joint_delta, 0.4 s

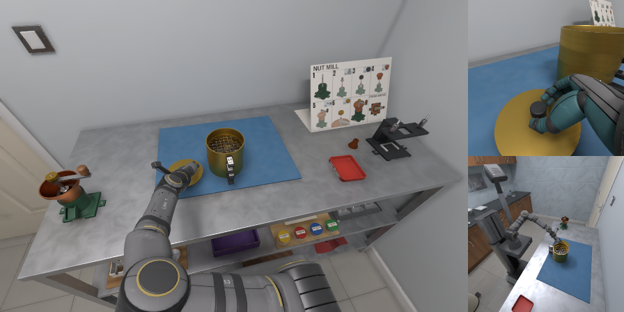R joints -89 64 -67 105 16 15 118, 552 210 41, 62 31 -72, 45 -89 0, 35, tips 13 15 105, 17 63 105, 3 63 105. Torso joints 516. Base. Head -13 46. Camera 18 142 648, 67 -16 -72, -23 -97 0

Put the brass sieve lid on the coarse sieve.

R508515509491506495507473t501512498i500492499m500495500 B500500500
